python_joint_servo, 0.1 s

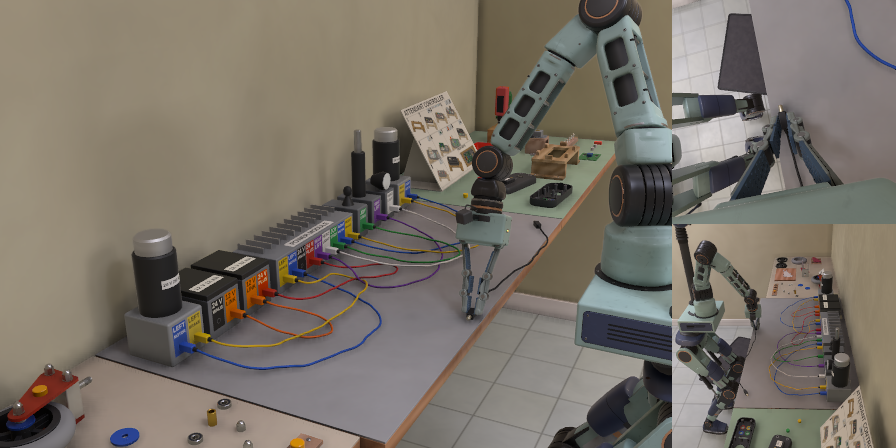R joints 63 33 54 139 -12 27 -96, 327 23 28, -2 37 -93, 100 7 0, 12. Torso joints 308. Base. Camera -121 1290 661, 49 -81 -33, -86 -50 -3
arm.servo_j([1.105, 0.578, 0.938, 2.427, -0.204, 0.467, -1.677])
arm.gripper.move(0.012)
torso.move(0.308)
base.move(0.000, 0.000, 0.000)

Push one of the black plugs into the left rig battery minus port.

arm.servo_j([1.187, 0.491, 1.046, 2.439, -0.092, 0.495, -1.630])
arm.gripper.move(0.000)
